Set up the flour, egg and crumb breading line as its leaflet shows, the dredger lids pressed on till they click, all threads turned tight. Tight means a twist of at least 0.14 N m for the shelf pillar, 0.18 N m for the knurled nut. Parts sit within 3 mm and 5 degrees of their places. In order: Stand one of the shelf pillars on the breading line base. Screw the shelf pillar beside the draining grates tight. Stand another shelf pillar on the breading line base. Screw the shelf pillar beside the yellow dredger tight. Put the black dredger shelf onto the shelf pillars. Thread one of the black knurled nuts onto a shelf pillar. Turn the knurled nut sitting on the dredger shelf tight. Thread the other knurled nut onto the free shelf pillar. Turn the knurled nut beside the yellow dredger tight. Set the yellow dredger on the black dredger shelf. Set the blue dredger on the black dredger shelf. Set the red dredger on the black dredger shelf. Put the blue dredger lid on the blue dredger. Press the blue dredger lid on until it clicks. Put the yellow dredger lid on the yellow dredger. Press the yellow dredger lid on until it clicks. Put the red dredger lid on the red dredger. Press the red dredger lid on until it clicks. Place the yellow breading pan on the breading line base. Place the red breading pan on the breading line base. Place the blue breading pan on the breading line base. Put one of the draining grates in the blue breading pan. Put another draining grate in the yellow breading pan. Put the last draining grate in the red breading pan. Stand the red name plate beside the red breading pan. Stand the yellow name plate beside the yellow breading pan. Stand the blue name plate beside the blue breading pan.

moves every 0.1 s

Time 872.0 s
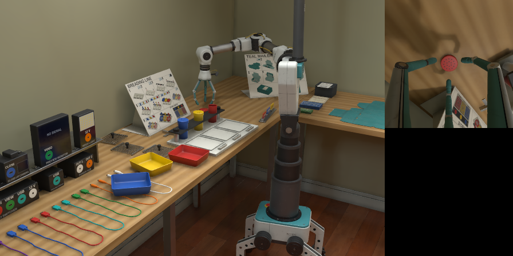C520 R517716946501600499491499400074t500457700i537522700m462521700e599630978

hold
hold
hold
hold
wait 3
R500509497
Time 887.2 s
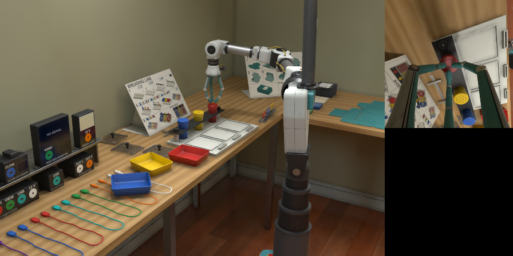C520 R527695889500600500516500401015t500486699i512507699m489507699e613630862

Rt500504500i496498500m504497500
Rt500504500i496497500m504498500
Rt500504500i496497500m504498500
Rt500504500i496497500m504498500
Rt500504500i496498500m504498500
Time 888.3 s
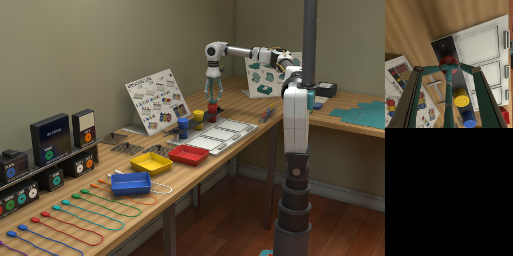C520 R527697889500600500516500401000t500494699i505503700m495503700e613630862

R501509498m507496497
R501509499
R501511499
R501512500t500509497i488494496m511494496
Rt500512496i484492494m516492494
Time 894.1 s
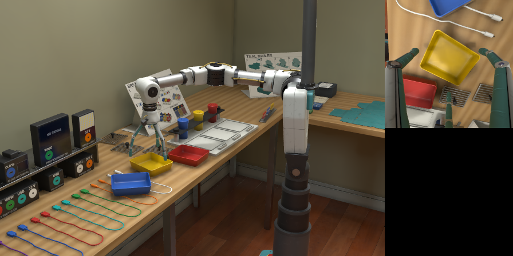C520 R454711744500600500429500570172t500407700i580546699m420546700e527633795

R501516493
R501524492
R501525494
R501524496
R501520498500500501500
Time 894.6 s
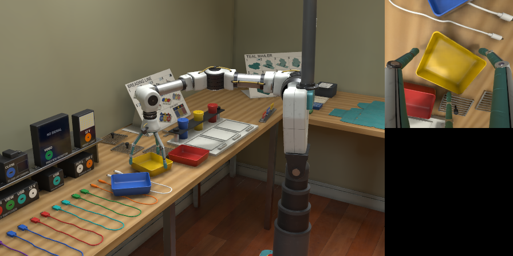C520 R454720742500600500429500570172t500407700i580546699m420546700e527638794

R501513499
hold
hold
Rt500503500i498498500m502499500
Rt500508500i493496500m506496500
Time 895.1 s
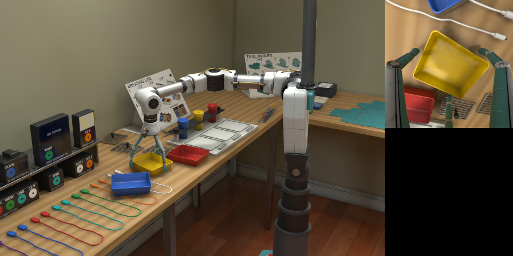C520 R454723742500600500428500570168t500410700i578545700m422545700e527640794

Rt500512500i490494500m509494500
Rt500511500i490494500m509494500
Rt500502500i497499500m502499500
Rt500504501i493496502m507496502
Rt500509502i487493503m513493503
Rt500511502i485492503m515492503
hold
hold
Rt500508501
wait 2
R501499500
hold
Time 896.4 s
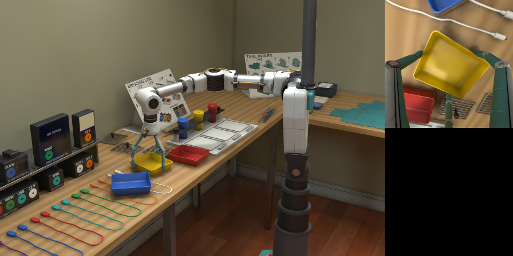C520 R454723742500600500428500570147t500421700i569539700m430540700e527640794

hold
R502483499
R503467500
R510449505
R521444513500499500500
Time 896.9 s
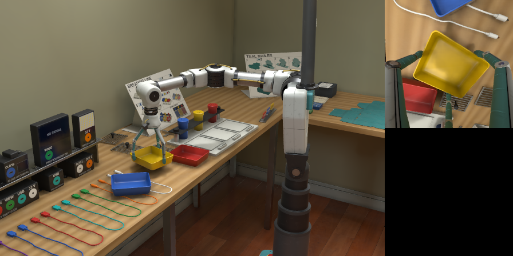C520 R455715743500600500429500570147t500421700i569539700m430540700e527635796

R537451526500498500500
R551465538500497500500
R562481547500497499500
R567492550500497499500
R569497551500497499500e550497567
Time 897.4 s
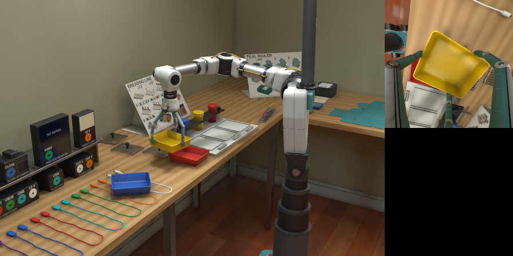C520 R477702761499600500426499567147t500421700i569539700m430540700e540627821

R569499552500496499500e555497563
R568500553500496499500
R566499555500496499500i486494502m514494502
R563500558500496499500
R559499562501496499500
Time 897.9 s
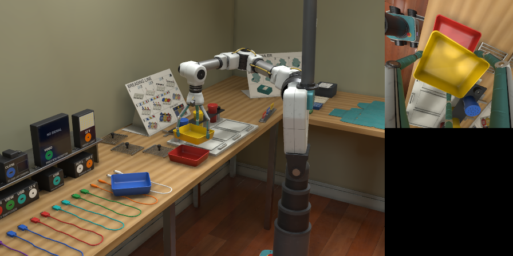C520 R505702785498600499422499563146t500421700i569540700m430540700e566627846

R554499566501496499500
R550499569501496499500e578509534
R546499571500496499500e580508528
R543499573500496499500e578509521
R540498575500496499500e575510515
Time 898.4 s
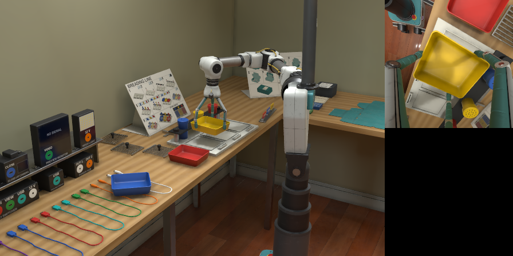C520 R523702812498600499419499558146t500421700i569540700m430540700e598631860

R537501574501495499500
R532512566501496500500
R526524554501497500500
R517531534
R508529516
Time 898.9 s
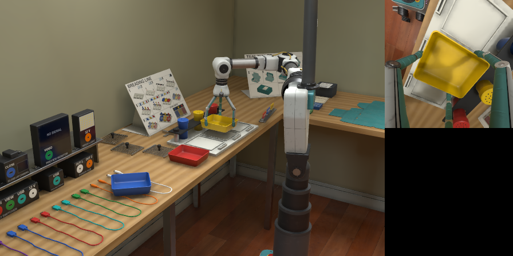C520 R536710839499600499416500554146t500421700i569540700m430540700e622636863

R503519504
hold
Rm515494502
hold
R500499498
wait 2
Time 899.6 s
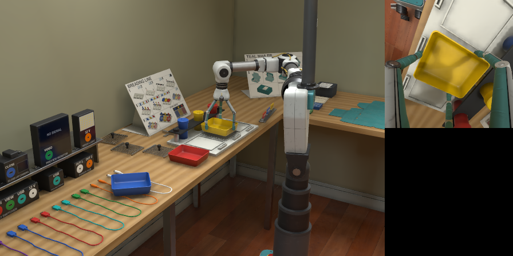C520 R536714839499600500416499554146t500422700i569540700m430540700e622637863

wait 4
R501499498
R501501498
R501503498
R500504498
R500504498i485495503m515494503
